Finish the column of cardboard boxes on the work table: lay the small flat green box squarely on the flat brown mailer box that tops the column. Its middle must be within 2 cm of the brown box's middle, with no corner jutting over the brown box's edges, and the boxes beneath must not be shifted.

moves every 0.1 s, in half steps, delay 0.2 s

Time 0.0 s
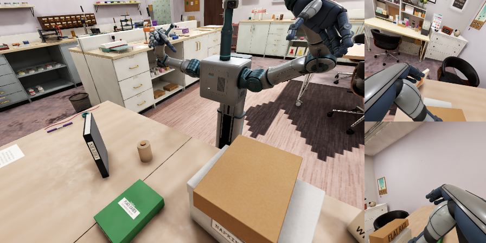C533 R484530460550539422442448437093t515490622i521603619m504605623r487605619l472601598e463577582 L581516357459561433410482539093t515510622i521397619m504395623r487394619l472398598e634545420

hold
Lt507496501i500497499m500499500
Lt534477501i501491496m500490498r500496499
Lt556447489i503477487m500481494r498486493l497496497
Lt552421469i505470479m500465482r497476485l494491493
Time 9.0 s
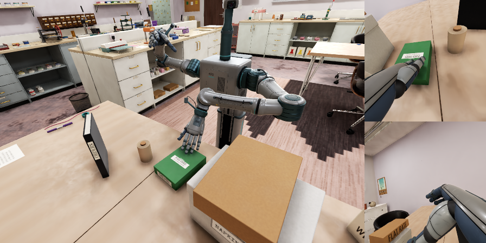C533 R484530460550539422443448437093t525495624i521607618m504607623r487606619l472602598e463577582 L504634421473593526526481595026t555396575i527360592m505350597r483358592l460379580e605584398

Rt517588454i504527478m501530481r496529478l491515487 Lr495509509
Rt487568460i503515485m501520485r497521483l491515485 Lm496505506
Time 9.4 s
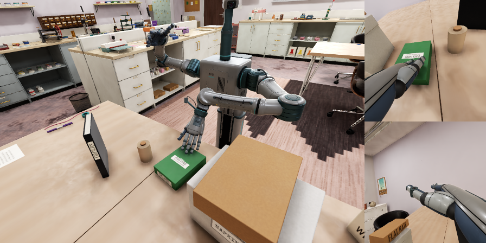C533 R484530460550539422443448437044t578579588i526637597m504640607r484633602l464613590e463577582 L504634421473593526526481595026t555396575i527360592m505351597r483358592l460379580e605584398

Rt492504499m500504496r499503496l499502497 Lm497504505
R501510488502500498500m500503497 L504506504m497505506r495510509
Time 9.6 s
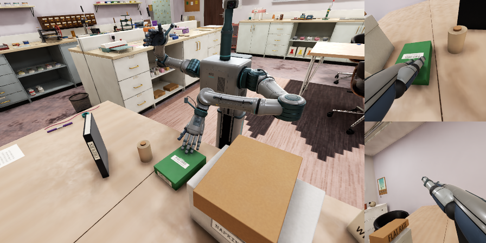C533 R484530460550539422443448437026t561601575i527639593m504646601r483639596l461620582e463577582 L504634421473593526526481595026t555396575i527360592m504351597r483358592l460379580e605584398

R503524472501500494500 L504494502512498499500r495508508
R505540453503500488500 L504480496514496502500m497503503
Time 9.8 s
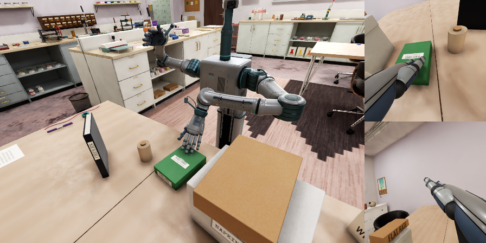C533 R485531459550539423442448437026t556604574i527640592m504649598r482641593l460621580e462577582 L504634421473593526526481595025t555396575i527360592m504352599r482360594l460379580e605584398

R508554439504500479500 L503466488515492508500m499502502r498506505
R509562431507500473500 L504458479515490512500m501498498r499504504
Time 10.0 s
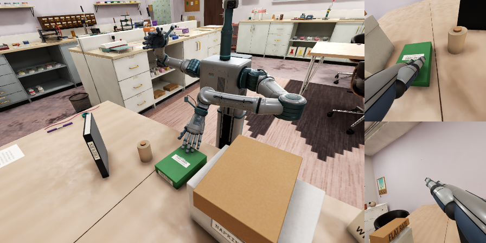C533 R485535455552537423440451436026t556604574i527640592m504650597r482641593l460621580e461576580 L505631421472592529526478594024t555396575i527360592m502355602r479364598l460379580e606584398

R509562433507500469500 L505460473516490516500m503496496r503495496
R508560439507500467500 L505468469514488519500m503496495r504493494
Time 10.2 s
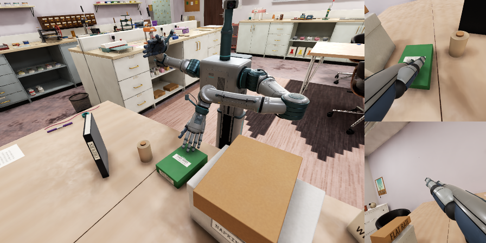C533 R486540449555535424437457435026t556604574i527640592m504650597r482641593l460621580e461575579 L505628419469590532524475594024t555396575i527360592m501355602r478367601l460379580e608583398

R506556445508500465500 L503476468514488519500r503493493
R505552449508500465500 L503480468514488519500r502497496
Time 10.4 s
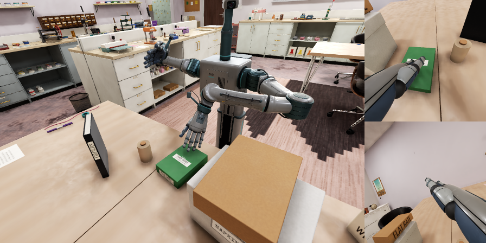C533 R487548440560529425432469434026t556604574i527640592m504650597r482641593l460621580e457571573 L505623416460584536521471593025t555396575i527360592m504352599r481362597l460379580e614584399

R503550453508500463500 L505482469514488519500m500499499r501497497
R503548457508500463500 L505484469514488519500r500499498
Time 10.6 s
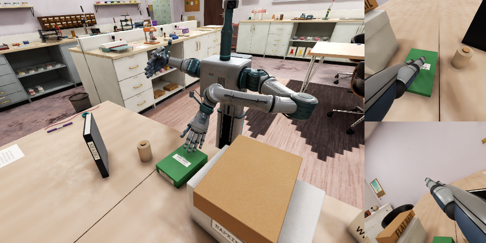C533 R488553435563523426429480433026t556604574i527640592m504650597r482641593l460621580e456570568 L505621412453579538519467592026t555396575i527360592m505351597r482360594l460379580e618585400

R504546461508500463500 L505484467514488519500
R504548463508500463500 L505486467512488519500
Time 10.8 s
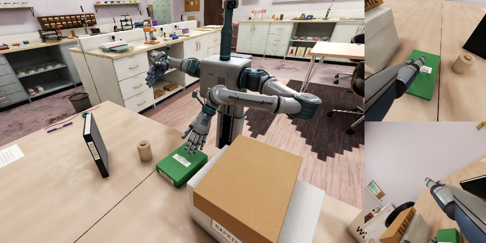C533 R488558430566516427427492432026t556604574i527640592m504650597r482641593l460621580e454569564 L505619409446574540518464591026t555396575i527360592m505350597r482358593l460379580e622585401

R504550465510502465500 L505486467512488519500
R503554468508502465500 L504488465514488519500
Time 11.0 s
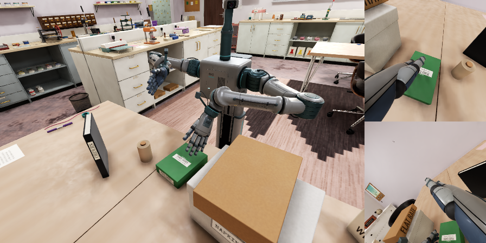C533 R489562427568511428427501432026t556604574i527640592m504650597r482641593l460621580e453570562 L506617406440569541517461591026t555396574i527360592m505350597r482359592l460379580e624586402

R505560467508500463500 L504490465514486519500e526512513
R505568469508500465500 L504490465512486519500
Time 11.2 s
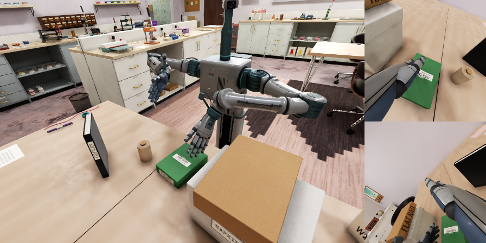C533 R489569422569503427428516432026t556604574i527640592m504650597r482641593l460621580e451573556 L506615402433561541515457589026t555396575i527360592m505350597r482359592l460379580e629586404

R503576472508500465500 L502492466514488519500
R503584474508500465500 L504494465514488521500
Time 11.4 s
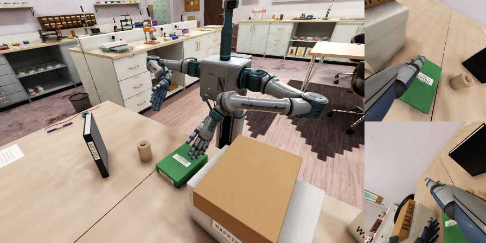C533 R490576419569496428431527433026t556604574i527640592m504650597r482641593l460621580e449577552 L506614398427554541514454587026t555396575i527360592m504350597r482359592l460379580e631588405

R503592474509500467500e497574472 L505498467512488519500
R504594477507500471500 L505500469512488517500
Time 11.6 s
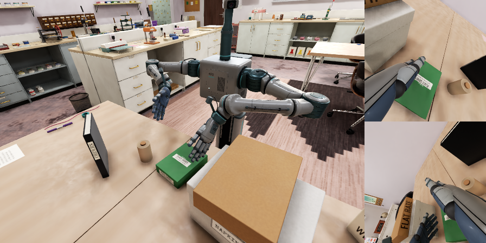C533 R490582416569491428435536433026t556604574i527640592m504650597r482641593l460621580e449580550 L506613395422549540514451586026t555396575i527360592m505350597r482359592l460379580e633588406

R504596479507500473500 L503504472512490517500
R504586483506500477500 L501506476509492513500
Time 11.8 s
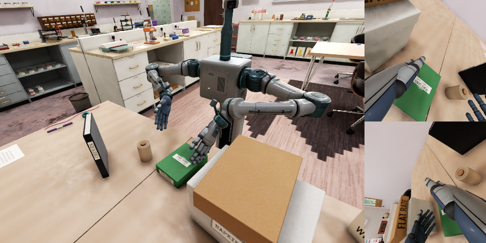C533 R490592413567485428440545434026t556604574i527640592m504650597r482641593l460621580e448587547 L506612392418541539514448584026t555396575i527360592m504350597r482359592l460379580e635588407

R505568487504500483500 L502508484507494509500
R501544494503500490500 L501506490505494506500
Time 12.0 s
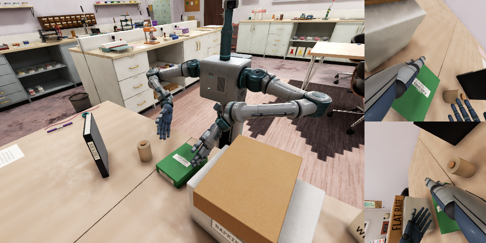C533 R491602411566480428445552435026t556604574i527640592m504650597r482641593l460621580e449595545 L507613389414535538514445582026t555396575i527360592m504350597r482359592l460379580e636588408

hold
hold
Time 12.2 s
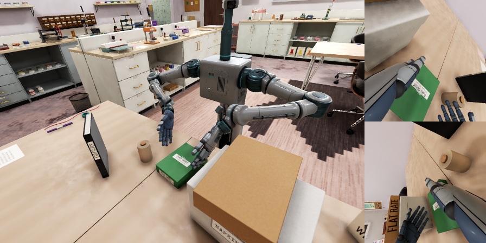C533 R491608410565477427448556436026t556604574i527640592m504650597r482641593l460621580e450601544 L507613387412531537514443581026t555396575i527360592m504350597r482359592l460379580e637588408

hold
hold
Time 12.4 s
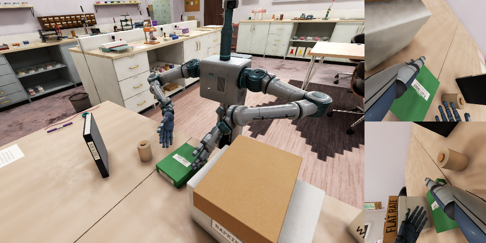C533 R491609410565477427448557436026t556604574i527640592m504650597r482641593l460621580e451603544 L507613387412531536513443581026t555396575i527360592m504350597r482359592l460379580e637588408

R510512499 L505512508
R518524500 L508524515
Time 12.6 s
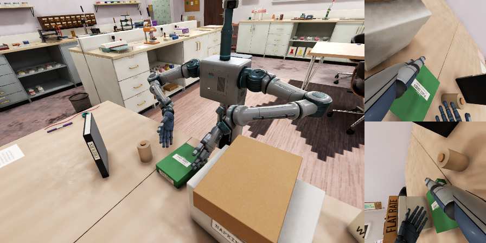C533 R491609410564477427448557436026t556604574i527640592m504650597r482641593l460621580e451603544 L507613387412531536513443581026t555396575i527360592m504350597r482359592l460379580e637588408

R516534500 L507536513
R510540501 L501544508
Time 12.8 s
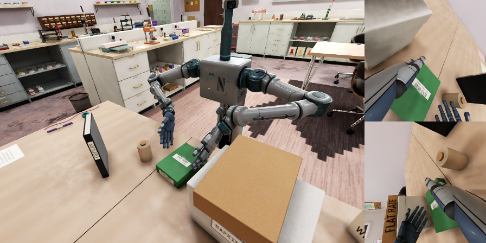C533 R492611410565477427448557436026t556604574i527640592m504650597r482641593l460621580e451604543 L507615388412531536513443581026t555396575i527360592m504350597r482359592l460379580e638588409

R508542495 L495544509
R511538489 L489538511
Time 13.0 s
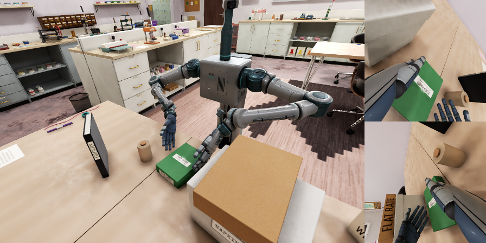C533 R494616410564477427448557436026t556604574i527640592m504650597r482641593l460621580e453609543 L508621389412531536513443581026t555396575i527360592m504350597r482359592l460379580e638589409

R516522484 L484522516
R520508482 L482508518
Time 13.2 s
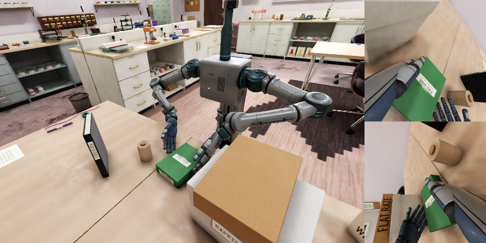C533 R495619409565477427448557436026t556604574i527640592m504650597r482641593l460621580e454611543 L507624390412531536513443581026t555396575i527360592m504350597r482359592l460379580e638590409

R516500484 L484500516r500501501
R517500488m499499501 L486500516m500502503r500501502
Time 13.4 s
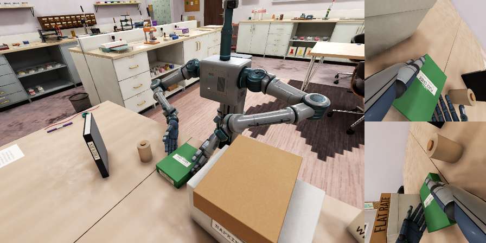C533 R497621407564477427447556436027t556604574i527640592m505651596r483643591l460621580e455614540 L505626392412531535513443581027t555396575i527360592m505348594r482357590l460378579e636591408

R513500491r498497504 L487500513r501503505
Rm497497503
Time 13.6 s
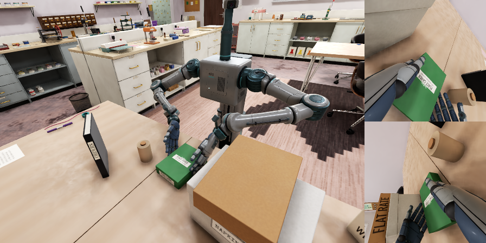C533 R497621406564478426446556437027t556604574i527640592m507652594r485644589l460621580e455614539 L504626393412532534512444582028t555396575i527360592m504347592r482356588l460377578e635591408

Rm496496505 L491500509502504504500r501505506
Rr496495506 Lm500505506r501505506l500502503
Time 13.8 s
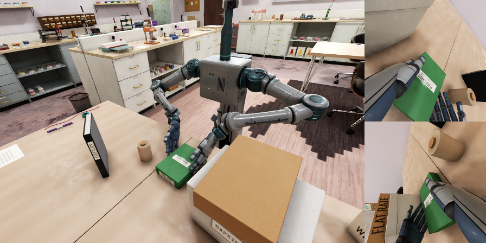C533 R497621406563479426446556438028t556604574i527640592m507653593r485645588l460621580e455614538 L504626393412532534511444582028t555396575i527360592m504346592r482355588l460377578e635592408

Rm495497504r495495506 Lr501505507
R510496497m495496505r495494507 L491496509m500506507l500503503
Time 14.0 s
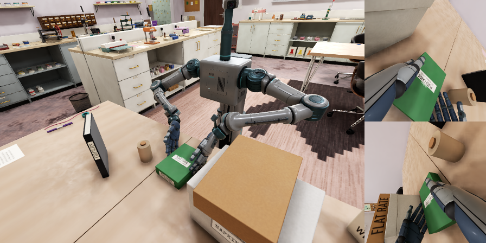C533 R497621405563479425445556438028t556604574i527640592m507653593r485645588l460621580e455614538 L504626393412532534511444582028t555396575i527360592m504346592r482355589l460378578e635592407

R510486497m494496506r494493508 L491486509m500507508r501506507
R512472497 L491472509r501507508
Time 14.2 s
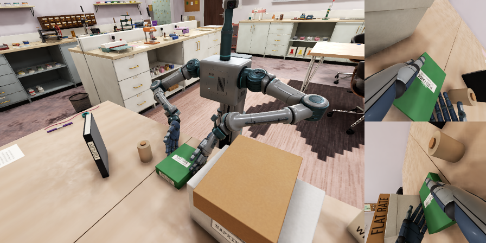C533 R497621405563479425445556438027t556604574i527640592m506652593r485645589l460621580e455614538 L504626393412532534511444582028t555396575i527360592m504347592r482356589l460378578e635592407

R513452495m496494508 L493452509l501503503
R513434495m498494507 L495434509m501507508r501507508l501504504
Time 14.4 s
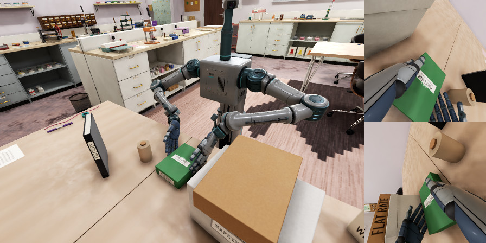C533 R497620405563480425445556439028t556604574i527640592m504653593r481645588l460621580e455614538 L504625392412533534511444582027t555396575i527360592m504348593r482356590l460378579e635591407

R517416490r498493509 L497418506e502490500
R521406486m499494507r499492509 L498408500503504506500m501507509l501504505
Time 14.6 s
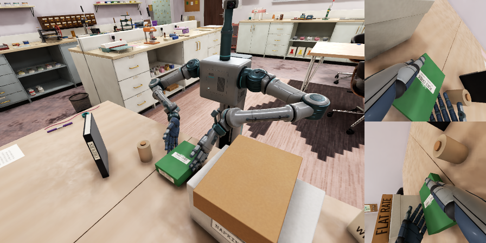C533 R497615405563480425445557439028t556604574i527640592m503653593r481644589l460621580e453610538 L504619392412533534511444582027t555396575i527360592m504348594r482357590l460379579e635590407

R524400481r499491510e489452469 L500404496m501508509r502506508
R526400479r500490512 L503402492m501508509r502507508
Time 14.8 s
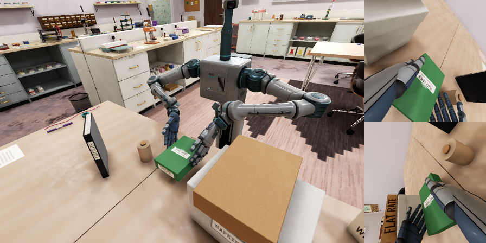C533 R498604404562480425445557439028t556604574i527640592m503653593r480644589l460621580e450601535 L505608391412533533510444582027t555396575i527360592m504349594r482357591l460380580e636588408

R529400475m500492509r500491511 L507402489m501509510r502507508l501504505
R533400468493490495500m500491510r500490512 L511402487m501509510r502505506l501504505
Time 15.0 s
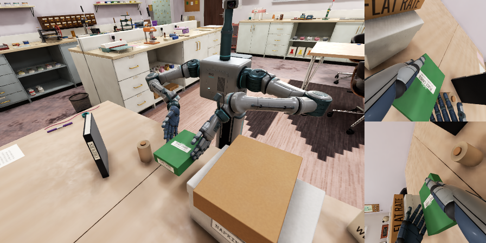C533 R499596403562480424445557439027t556604574i527640592m503652593r481644589l460621580e450599534 L506601390411533533510444582027t555396575i527360592m504349595r482357591l460380580e636587408

R538406464m500491510r500489512 L514406480503504506500m501509510r502507507
R544406459m499491510 L518410476l501504505
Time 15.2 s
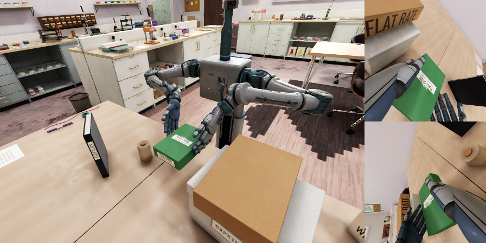C533 R500586400563480425445557439027t556604574i527640592m504652594r482644590l460621580e449592530 L508590387411533533510444582026t555396575i527360592m504350596r482358592l460381581e636585407

R547412455r499489512 L521414472
R551416450493490495500m498491510r499490511 L525420467505504506500r502507507l501503504
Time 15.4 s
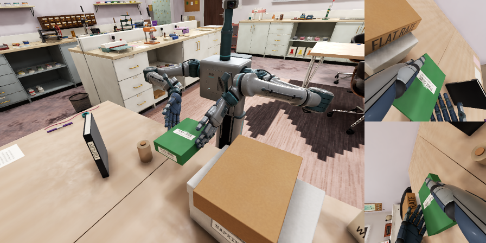C533 R504575396563480425445557439027t556604574i527640592m505651595r483643591l460621580e449582523 L511579383411533532509445583026t555396575i527360592m504350596r482359592l461381582e635582407

R554422444m498491510r498489511e527468429 L528424461r502508508l501502503
R558426439493490495500m498491510r498490511 L532430456
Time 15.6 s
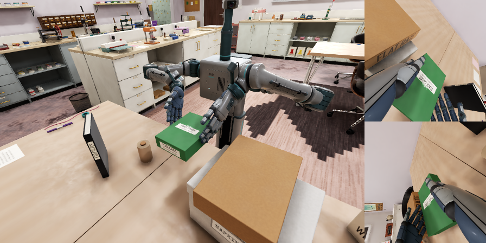C533 R507566391563480425445557439026t556604574i527640592m505650596r483643591l460621580e451576517 L515570378411533531508444583026t555396575i527360592m505350597r483359593l461381582e635580407

R563436433r498489511 L537440452e491498495
R567444428493490495500 L539448448503504506500l501505505
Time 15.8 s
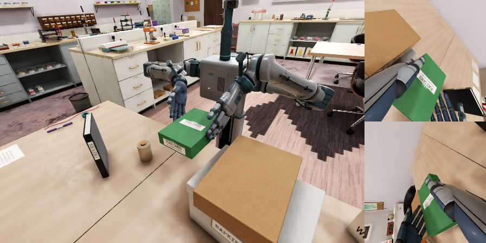C533 R510560387564480426446557438026t556604574i527640592m505650597r483642592l460621580e453574513 L519564373411533531508444583026t555396575i527360592m505350597r483359592l461380582e635579407

R570454426 L542458443
R572462424493488495500 L544464441m500509510l500504504
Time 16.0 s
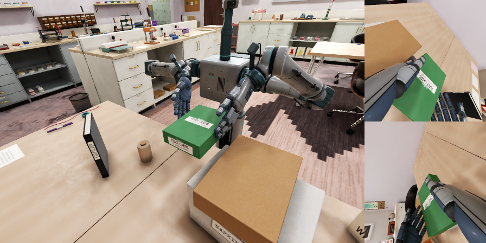C533 R517553378564480426446557438026t556604574i527640592m505649597r483642592l460621580e459567502 L525558365411533530507444583026t555396575i527360592m505350597r483359593l461381583e633578406

R574472424 L544474441r501507508l500501501
R576480421495490492500 L546482439505506506500
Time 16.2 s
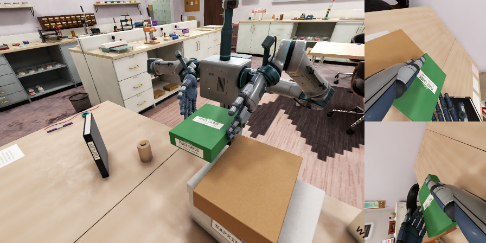C533 R523550370565480427446556437026t556604574i527640592m505649598r483641593l460621580e465564495 L531554357410533529506445583026t555396575i527360592m505350597r483359593l461382583e633577406

R576492421m497492508 L546492437505504506500m501509509l500500501
R576500421 L546500437m501510511r502507508l500500501
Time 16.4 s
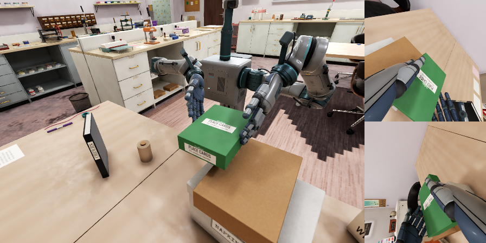C533 R527548364566480427447556437026t556604574i527640592m505649598r483641593l460621580e469563491 L536552351410533529506444583026t555396575i527360592m504349596r482359593l461381582e632576406

R569512430493492495500m497493507 L538512446
R562518441 L532520456503506508500l500502502
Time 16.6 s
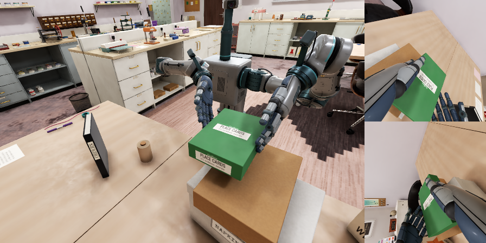C533 R534548356566480427447557437026t556604574i527640592m505649598r483641593l460621580e477562484 L542552343410533528505444583026t555396575i527360592m504349596r482358592l460380582e631575405

R550524456m498494506r498491509 L519524472m501509510l501503503
R539522472 L508522485l501502502
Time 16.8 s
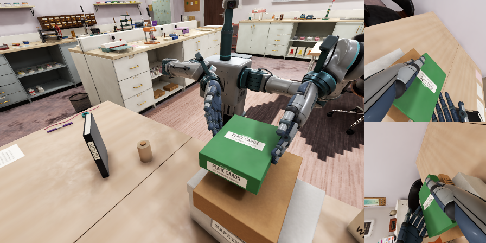C533 R540550348566480428447557436025t556604574i527640592m504648598r482641593l460621580e489563476 L549555335410533528506444583027t555396575i527360592m504349596r482358592l460380581e631575405

R527512487 L496512500l500501501
R520504496 L487502509
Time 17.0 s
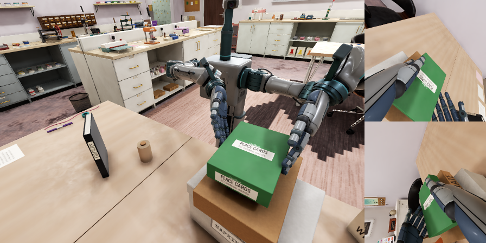C533 R542552345566480428447557437026t556604574i527640592m504648598r482641593l460621580e491564475 L551557332410533528506444583027t555396575i527360592m504349596r482358592l461380582e631575405

hold
Ll500500501
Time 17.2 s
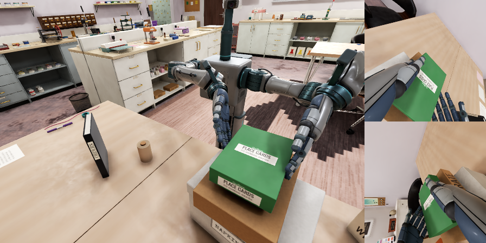C533 R543554344566480428447557437025t556604574i527640592m504648598r482641593l460621580e494565473 L552558331410533528506444583027t555396575i527360592m505349596r483358592l461380582e631576405

Rm498495506 Lm500510510
L487498511r501508509
